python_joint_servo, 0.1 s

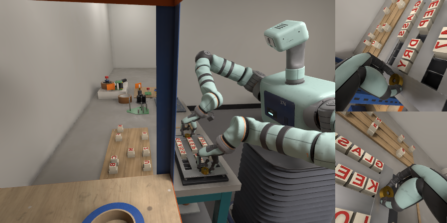R joints 125 46 -109 118 92 -89 150, 520 -79 37, -1 1 -100, 94 -35 -1, 10, tips 11 23 104, 15 55 105, 6 37 56. L joints 92 78 -79 126 77 -65 76, 520 173 37, -1 2 -100, -92 39 2, 9, tips 13 -24 103, 14 -56 105, 6 -36 57. Torso joints 137. Base. Camera 743 680 470, -15 -92 -37, -99 16 2
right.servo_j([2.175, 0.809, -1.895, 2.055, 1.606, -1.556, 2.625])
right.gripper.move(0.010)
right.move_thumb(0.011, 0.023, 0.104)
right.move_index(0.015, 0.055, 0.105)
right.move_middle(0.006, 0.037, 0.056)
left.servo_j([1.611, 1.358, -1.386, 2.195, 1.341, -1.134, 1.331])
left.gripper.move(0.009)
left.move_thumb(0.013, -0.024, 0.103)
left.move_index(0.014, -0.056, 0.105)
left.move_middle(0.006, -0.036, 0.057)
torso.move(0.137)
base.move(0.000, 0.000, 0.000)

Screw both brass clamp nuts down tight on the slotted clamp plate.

right.servo_j([2.258, 0.665, -1.967, 1.921, 1.910, -1.675, 2.947])
right.gripper.move(0.000)
right.move_thumb(0.016, 0.037, 0.099)
right.move_index(0.016, 0.040, 0.100)
right.move_middle(0.006, 0.037, 0.055)
left.servo_j([1.584, 1.404, -1.380, 2.103, 1.583, -0.859, 0.632])
left.gripper.move(0.000)
left.move_thumb(0.015, -0.039, 0.098)
left.move_index(0.015, -0.037, 0.098)
left.move_middle(0.006, -0.036, 0.054)
base.move(0.000, 0.000, 0.001)
